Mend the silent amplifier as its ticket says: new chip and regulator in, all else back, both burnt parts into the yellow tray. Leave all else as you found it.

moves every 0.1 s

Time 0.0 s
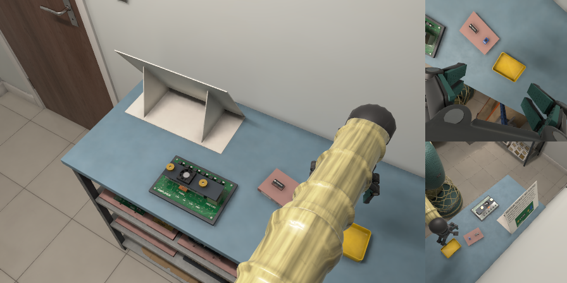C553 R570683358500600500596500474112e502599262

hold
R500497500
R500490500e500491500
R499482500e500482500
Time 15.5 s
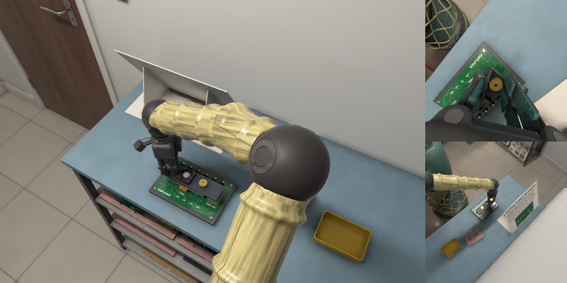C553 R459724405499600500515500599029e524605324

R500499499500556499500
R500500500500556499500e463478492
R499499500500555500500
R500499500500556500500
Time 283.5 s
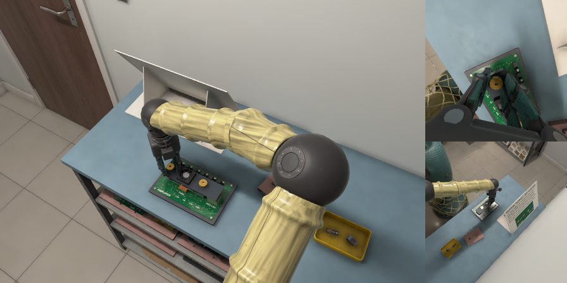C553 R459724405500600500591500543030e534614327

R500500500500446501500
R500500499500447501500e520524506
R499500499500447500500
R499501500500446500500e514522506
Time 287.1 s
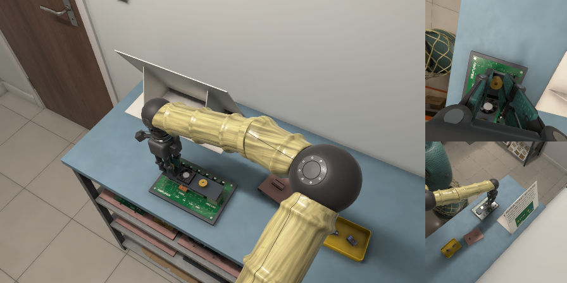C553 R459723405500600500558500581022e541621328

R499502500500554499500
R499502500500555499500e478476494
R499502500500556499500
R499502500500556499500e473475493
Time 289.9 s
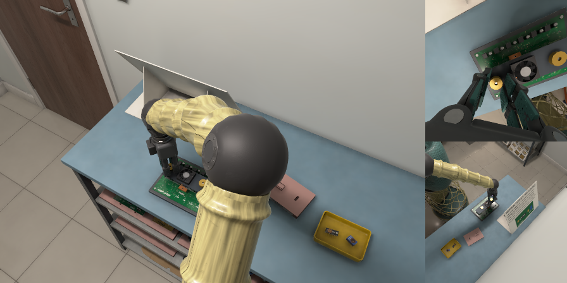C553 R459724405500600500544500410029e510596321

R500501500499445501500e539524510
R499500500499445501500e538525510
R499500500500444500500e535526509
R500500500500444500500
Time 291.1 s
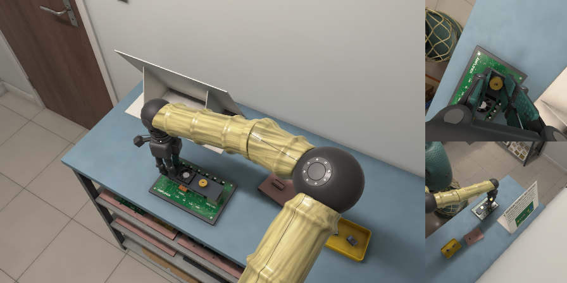C553 R459724405500600500517500599029e545627330

R500500500499446500500
R500500500499447501500e511521505
R500500500500447501500
R500500500500447500500e509519504
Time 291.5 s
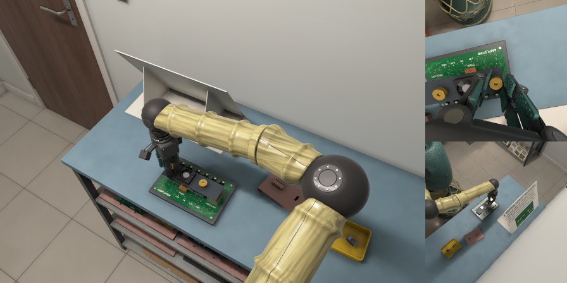C553 R459724405500600500440500580029e550635332

R499500500500447500500
R499500500500447500500e508518504
R500500500500448500500
R500500499499449500500e506516504
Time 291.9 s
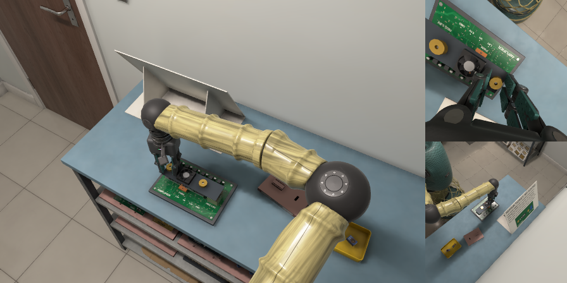C553 R459724405500600500401500513029e553643333

R499500500499449500500
R500500500500451500500e505515503
R500500500500467501500
R500500500500486500500
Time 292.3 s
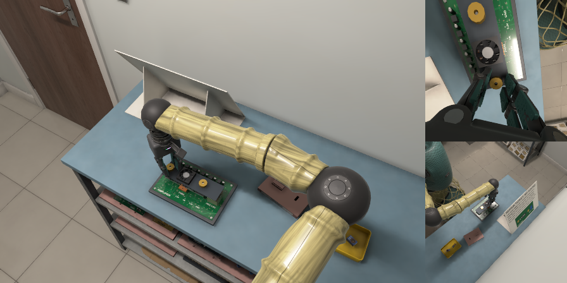C553 R459724405500600500414500449029e555649334

hold
hold
R500500499500503500470
R500500499500508500500
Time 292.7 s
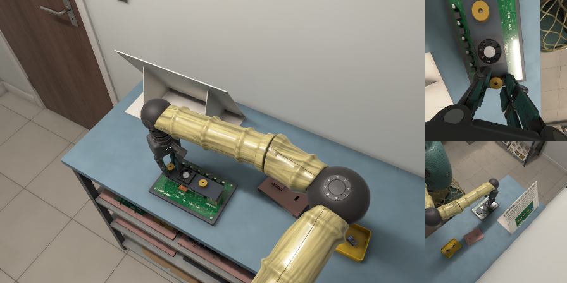C553 R459724405500600500415500448029e555649334

R500500500500525500500
R499500500500543500500e496490498
R499500500500552500500
R499500500500553500500e494485497
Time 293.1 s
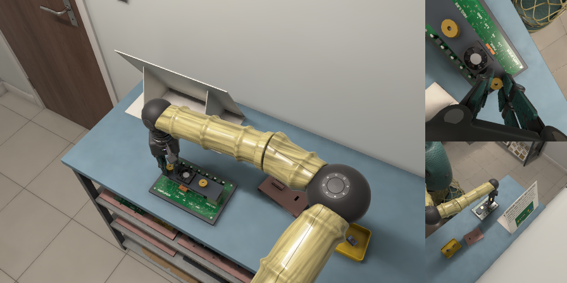C553 R459724405500600500400500500020e553644333

R499500500500553499500e494485497
R499500500500553499500
R500500500500553499500e492483497
R500500500500553499500
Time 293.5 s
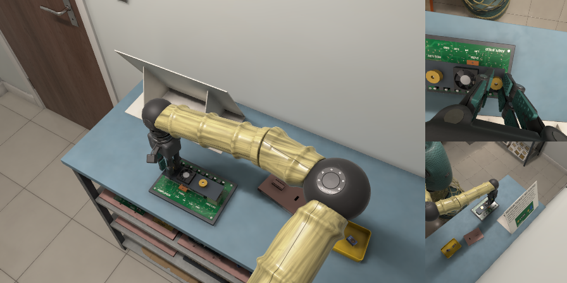C553 R459724405499600500431500572020e551637332

R500500500500553499500e491482496
R499500500500553499500
R499500500500553499500e488480496
R499500500500553499500
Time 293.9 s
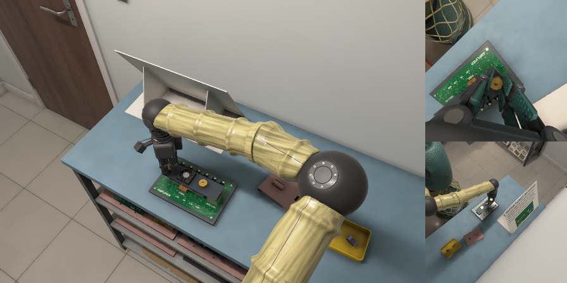C553 R459724405499600500504500600020e546629330

R500500500500553499500e486479495
R500501500500555499500
R499501500500556499500e482477495
R499501500500556499500
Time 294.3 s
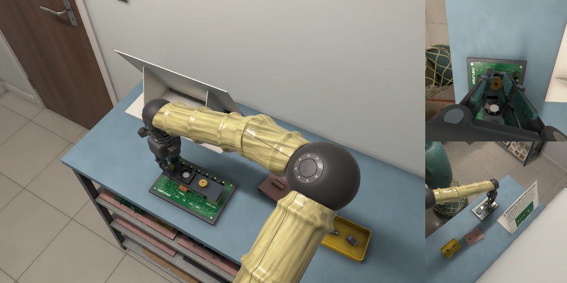C553 R459724405499600500576501565020e539619328

R499501499500555499500e477476494
R499501499500556499500
R499501499500556499500e473475493
R499501499500556499500
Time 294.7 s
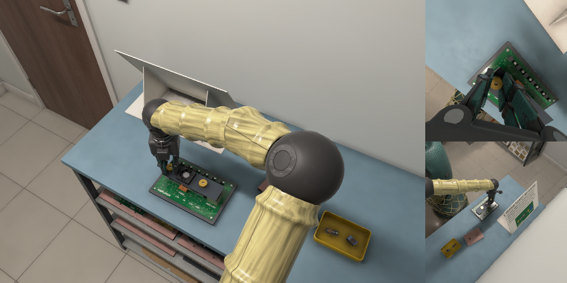C553 R459724405499600500599501487020e529609325

R499501499500556499500e467475493
R499501499500555499500
R499501499499555499500e462477493
R499501499499556499500
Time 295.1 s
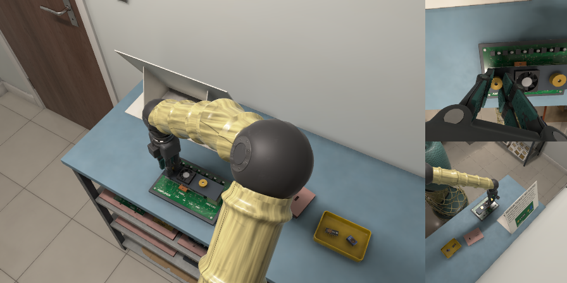C553 R459724405499600500556501417020e514598322

R499501499500556499500e457480492
R499501499500555498500
R499501500499548499500e458485494
R499500500499535499500
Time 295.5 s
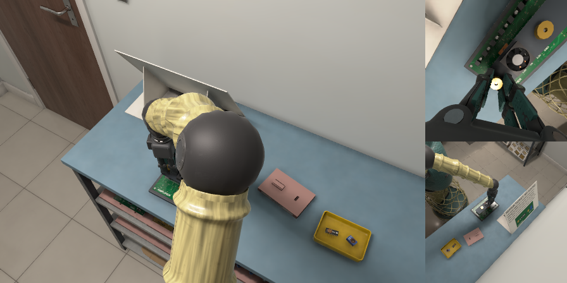C553 R459724405499600500480500402021e497590319

R500500500501483500500e514504501
hold
hold
hold
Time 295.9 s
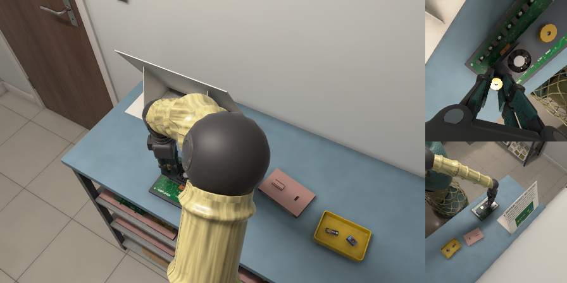C553 R459724405499600501494501400020e500591319

hold
R499500500499499499510
R499500500499499499509
hold
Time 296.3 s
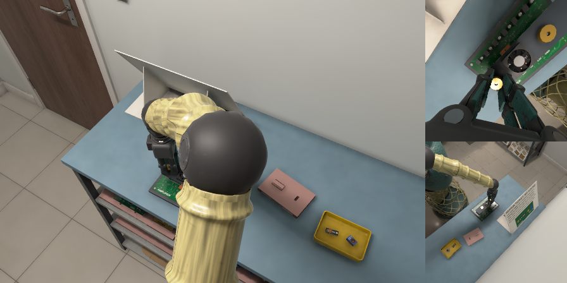C553 R459724405500600500494500400020e499591319

hold
hold
hold
hold
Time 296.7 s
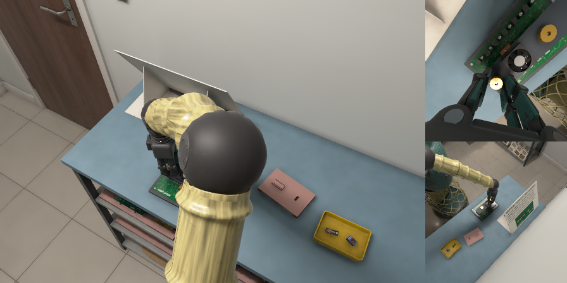C553 R459724405500600500495500400029e499591319

hold
R500489499
R499477496500500500540
R497467486500500500540
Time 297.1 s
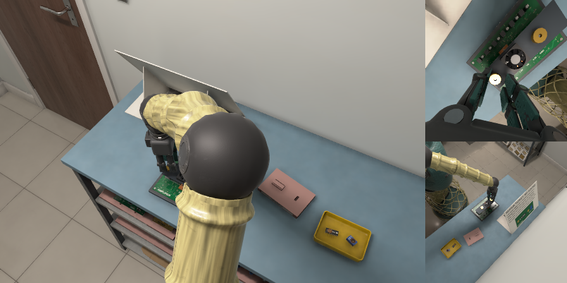C553 R459717404500600500495500400036e500589317

R495463476500500500540e504481470
R493463470500500500540e505479465
R492465465499500500540e504479463
R492467463499500500527e504480462
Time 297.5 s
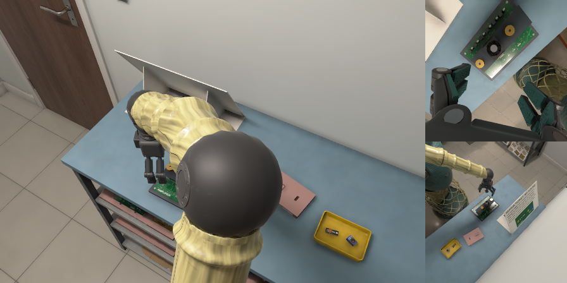C553 R456702390500600500495500400111e501580301

R491468464e504482462
R493474468e504486467
R495481474e503490475
R496490483e502495485
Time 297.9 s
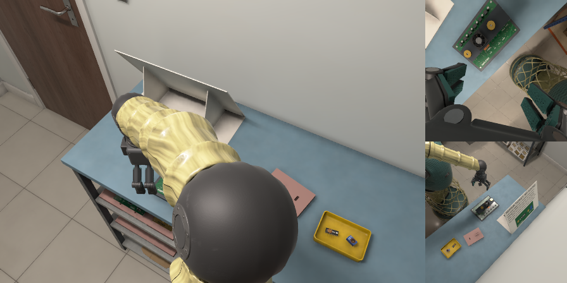C553 R452691377500600500495500400112e502573287

R497497491e501498494
Re500500499
hold
hold
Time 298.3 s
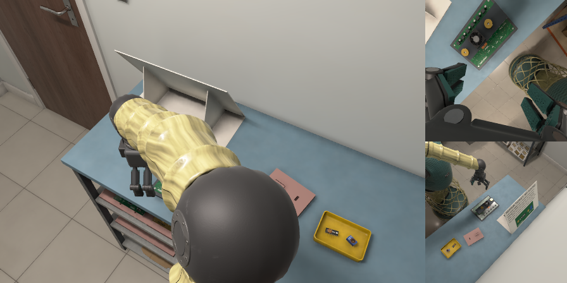C553 R452691376500600500495500400112e502573285

hold
hold
hold
hold
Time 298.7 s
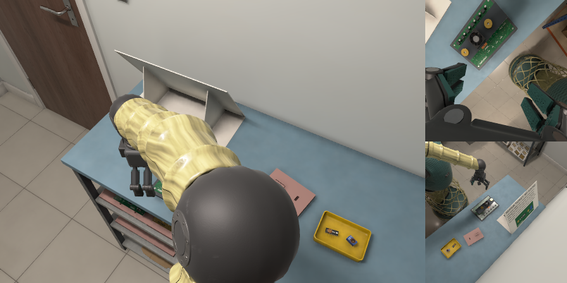C553 R452691376500600499495499400112e502573285

hold
hold
hold
hold
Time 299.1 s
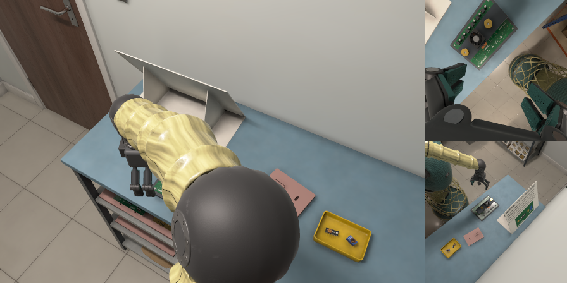C553 R452691376500600499495499400112e502573285

done
